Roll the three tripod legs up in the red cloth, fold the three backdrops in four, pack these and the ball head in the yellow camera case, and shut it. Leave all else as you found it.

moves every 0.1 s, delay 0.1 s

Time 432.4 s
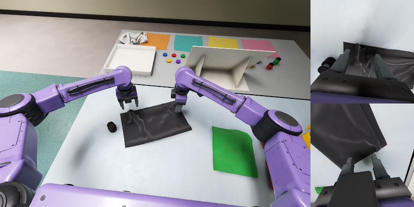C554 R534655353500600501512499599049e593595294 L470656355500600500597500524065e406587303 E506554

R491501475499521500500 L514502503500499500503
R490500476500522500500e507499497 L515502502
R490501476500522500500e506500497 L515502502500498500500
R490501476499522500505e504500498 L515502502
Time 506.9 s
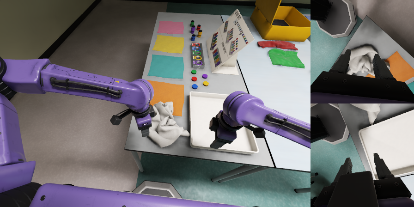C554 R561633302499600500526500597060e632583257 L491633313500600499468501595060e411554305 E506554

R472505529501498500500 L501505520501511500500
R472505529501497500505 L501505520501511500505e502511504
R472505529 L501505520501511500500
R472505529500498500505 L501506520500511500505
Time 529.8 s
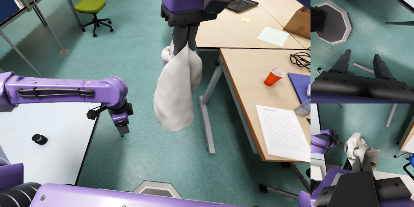C554 R519552321499600500595501532009e587528282 L472633316500600500476500597061e393559293 E506554

B581500501
B581500500
B580500500
B579500500
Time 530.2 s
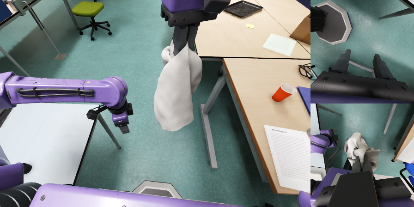C554 R519552321499600500595501532009e587528282 L472633316500600500476500597061e393559293 E506554

B579500501
B578500501
B576500501
B574500500
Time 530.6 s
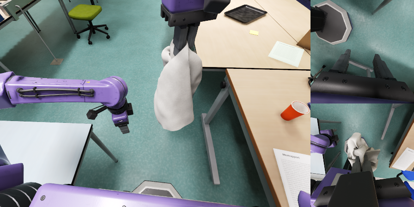C554 R519552321499600500595501532009e588528286 L472633316500600500476500597061e394559297 E506554

B573500500
B571500500
B568500500
B566500500
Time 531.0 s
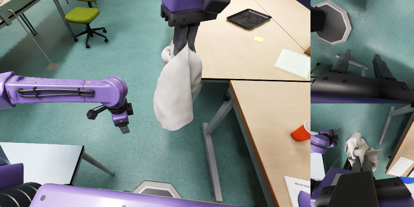C554 R519552321499600500595501532009e588528286 L472633316500600500476500597061e394559297 E506554

B563500500
B560500501
B557500501
B554500501
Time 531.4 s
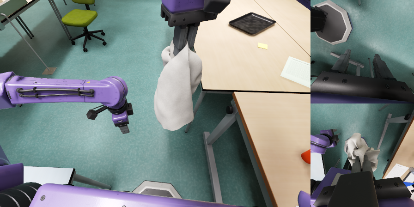C554 R519552321499600500595501532009e587528282 L472633316500600500476500597061e393559293 E506554

B550500500
B546500500
B543500500
B539500500
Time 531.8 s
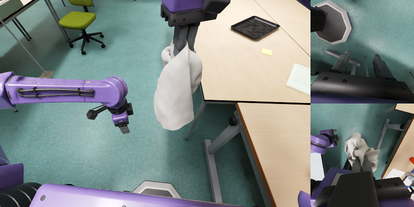C554 R519552321499600500595501532009e587528282 L472634316500600500476500597061e393559293 E506554

B535500500
B530500500
B526500500
B522500500
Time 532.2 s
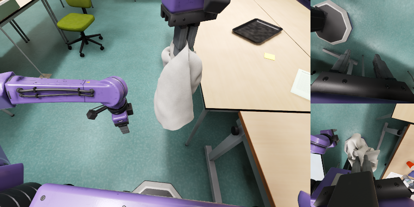C554 R519552321499600500595501532009e587528282 L472634316500600500476500597061e393559293 E506554

B518500500
B514500500
B509500500
B505500500
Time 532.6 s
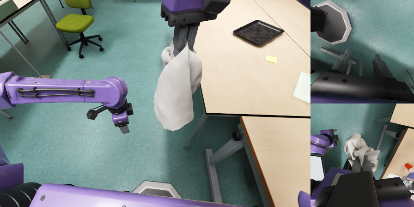C554 R519552321499600500595501532009e587528282 L472633316500600500476500597061e393559293 E506554

hold
hold
hold
hold
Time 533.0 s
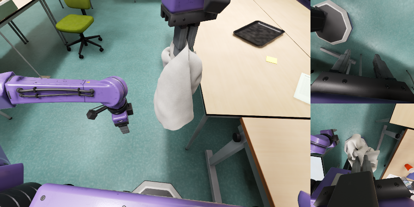C554 R519552321499600500595501532009e587528282 L472633316500600500476500597061e393559293 E506554

hold
hold
hold
hold
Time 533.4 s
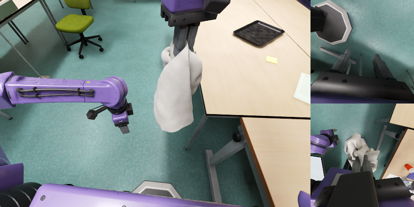C554 R519552321499600500595501532009e587528282 L472633316500600500476500597061e393559293 E506554

hold
hold
hold
hold
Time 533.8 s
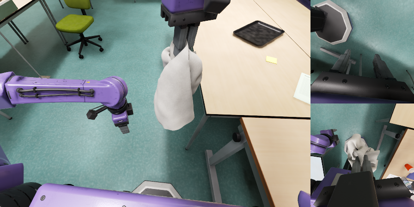C554 R519552321499600500595501532009e587528282 L472633316500600500476500597061e393559293 E506554

hold
hold
hold
hold
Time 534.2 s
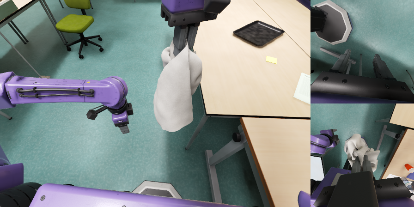C554 R519552321499600500595501532009e587528282 L472633316500600500476500597061e393559293 E506554

hold
hold
hold
hold
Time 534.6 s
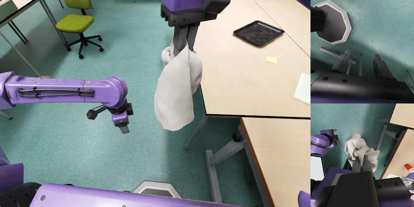C554 R519552321499600500595501532009e587528282 L472633316500600500476500597061e393559293 E506554

hold
hold
hold
hold
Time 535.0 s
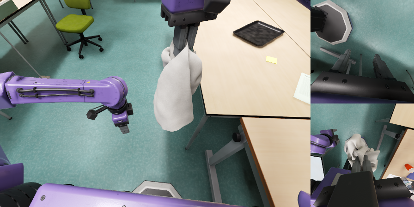C554 R519552321499600500595501532009e587528282 L472633316500600500476500597061e393559293 E506554

hold
hold
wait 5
B505500500
B516500500
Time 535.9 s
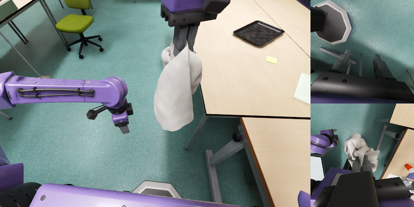C554 R519552321499600500595501532009e587528282 L472633316500600500476500597061e393559293 E506554

B527500500
B528500500
B518500500
B508500503
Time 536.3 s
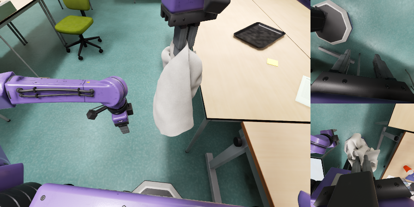C554 R519552321499600500595501532009e587528282 L472633316500600500476500597061e393559293 E506554

B505500507
B508500514
B513500520
B518500527
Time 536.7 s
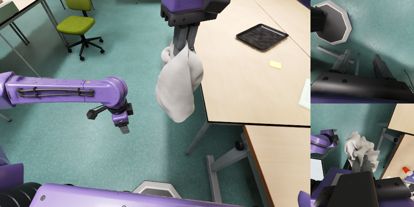C554 R519552321499600500595501532009e587528285 L472633317500600500476500597061e393560295 E506554

B523501532
R499500500 L499500500 B527501539
B530501544
R498499499 B534502548
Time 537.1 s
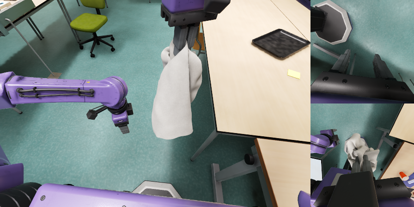C554 R519552321499600500595501532009e587528282 L472633316500600500476500597061e393559293 E506554

B538502554
B542502559
B545503563
L499500500 B548503569
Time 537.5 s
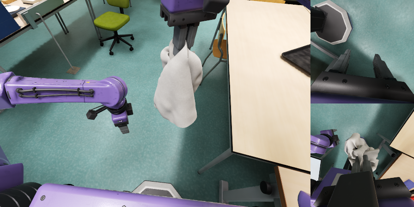C554 R519552321499600500595501532009e587528282 L472633316500600500476500597061e393559293 E506554

B551503572
R498500500500499500500 B553504575
B556504580
B558505582
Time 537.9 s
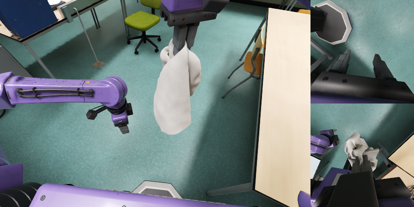C554 R519552321499600500595501532009e587528282 L472633316500600500476500597061e393559293 E506554

B560505584
B561505587
B562505587
L499500499 B563506589
